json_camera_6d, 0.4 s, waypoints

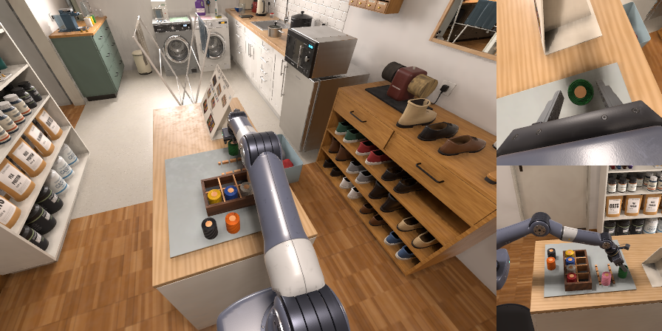R -76 -126 1057, -16 23 96, 96 -21 20, 66. Base. Camera 749, 0 -71 -70
{"arm": {"position": [-0.076, -0.126, 1.057], "rotation": [-0.245, -0.950, 0.191, 0.957, -0.206, 0.205], "gripper": 0.066}, "base": [0.000, 0.000, 0.000]}

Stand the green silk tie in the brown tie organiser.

{"arm": {"position": [-0.077, -0.113, 1.070], "rotation": [-0.247, -0.950, 0.193, 0.956, -0.207, 0.207], "gripper": 0.066}, "base": [0.000, 0.000, 0.000]}
